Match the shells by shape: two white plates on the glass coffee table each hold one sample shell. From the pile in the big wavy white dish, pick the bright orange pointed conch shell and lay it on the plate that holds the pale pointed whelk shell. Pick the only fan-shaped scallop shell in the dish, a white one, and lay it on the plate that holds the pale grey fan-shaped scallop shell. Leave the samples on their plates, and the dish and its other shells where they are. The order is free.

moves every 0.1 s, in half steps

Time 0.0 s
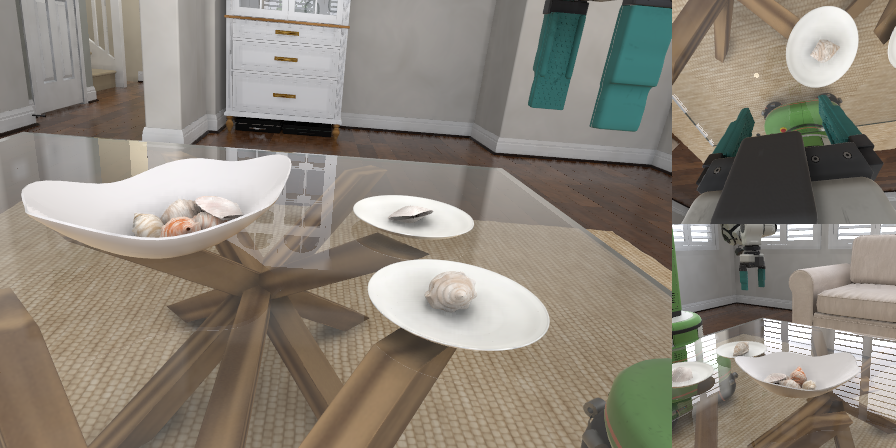C521 R549511343500600500498500600094e618456297

R500502500
R489504509
R476508524500498503500
R456514544501494504500
R440518558500492506500
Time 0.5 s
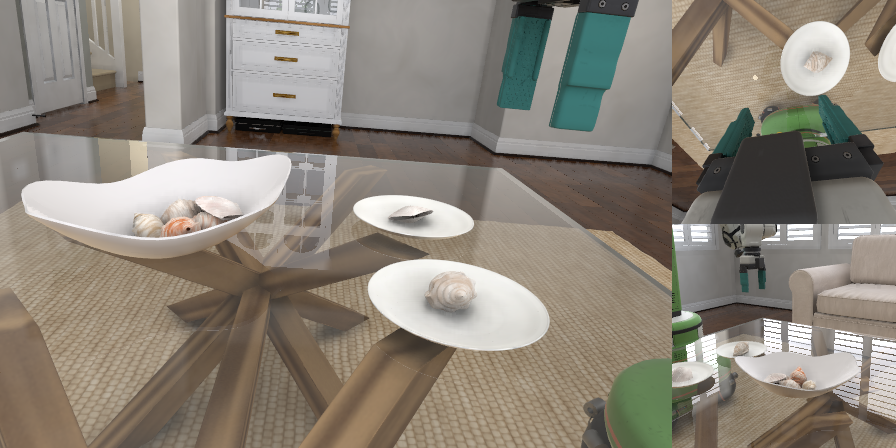C521 R542512349498600500495500600094e613461301

R428520569500490506500
R423520573501490507500e423556567
R420520576500488506500e426552576
R420522576500486506500e429550589
R420522576500486506500e437546601
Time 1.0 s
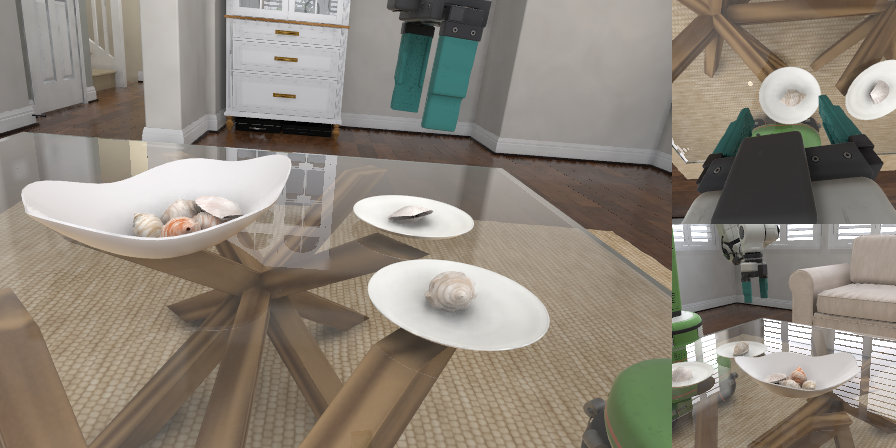C521 R522517369494600500484499599094e595476320

R420520576500486503500e443542614
R420518576500486503500
R420520576498486501500
R423522573498486501500
R426522573499486498500
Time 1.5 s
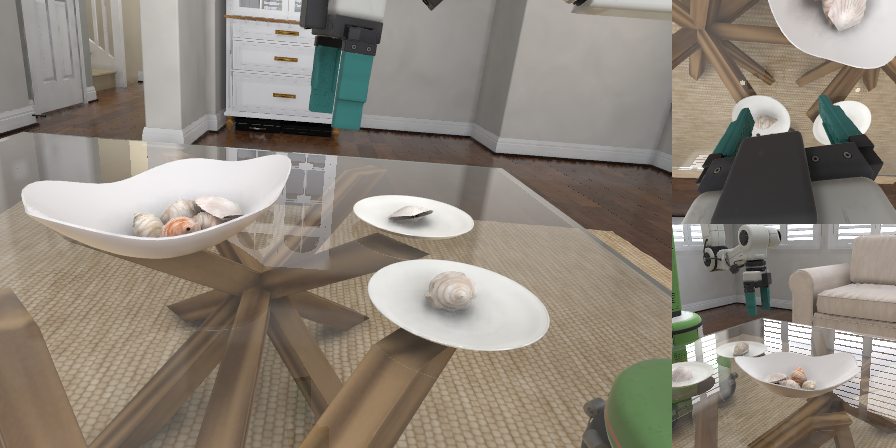C521 R501522389494600499472500596094e583484357

R423520570497486497500e456476674
R419518571497486497500e439460649
R418516567497486497500e430452620
R422516569497488497500e426446600
R428514561497490497500
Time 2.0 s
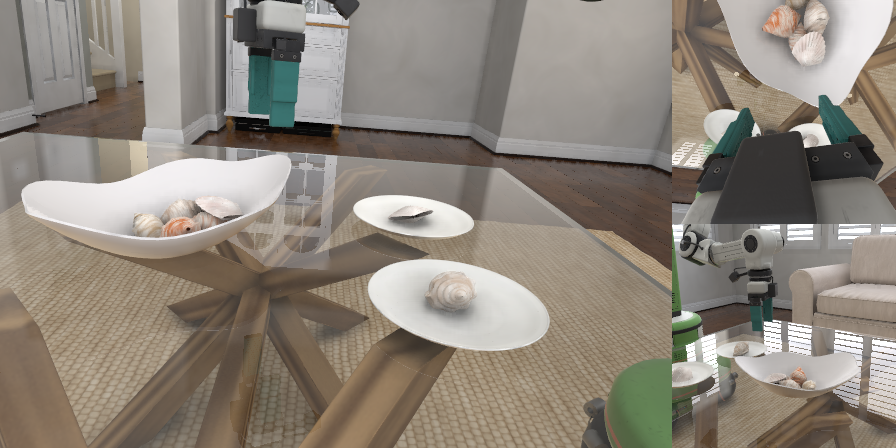C521 R482527408500600497461503592094e568474394

R436512551497492497500
R446510542497494497500
R457510533
R470508521498498501500
R484504509
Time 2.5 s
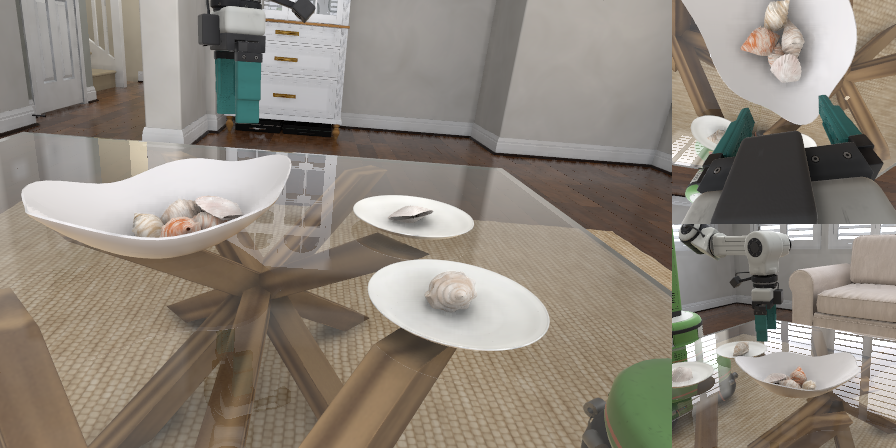C521 R471528417502600495457505590094e553463403

R494502502500500500500
hold
hold
R500508500
R500518500e502514506
